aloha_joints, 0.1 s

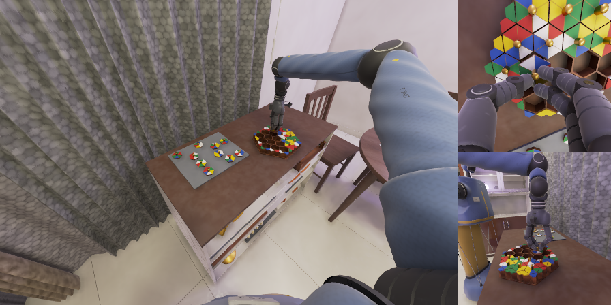R joints 104 35 -122 61 -77 23 -61, 947 -455 92, -5 0 -100, -100 7 5, 2, tips 0 -13 175, 15 14 177, -15 10 176. Torso joints 660. Base. Head -10 42. Camera 140 -21 661, 73 -13 -67, -17 -98 0
[1.821, 0.606, -2.136, 1.067, -1.336, 0.397, -1.063, 0.02, 0.000, -0.013, 0.175, 0.015, 0.014, 0.177, -0.015, 0.010, 0.176, 0.660, 0.000, 0.000, 0.000, -0.175, 0.734]

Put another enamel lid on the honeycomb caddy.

[1.810, 0.618, -2.125, 1.086, -1.314, 0.371, -1.030, 0.00, 0.000, -0.010, 0.174, 0.015, 0.008, 0.175, -0.015, 0.009, 0.176, 0.659, 0.000, 0.000, 0.000, -0.174, 0.734]
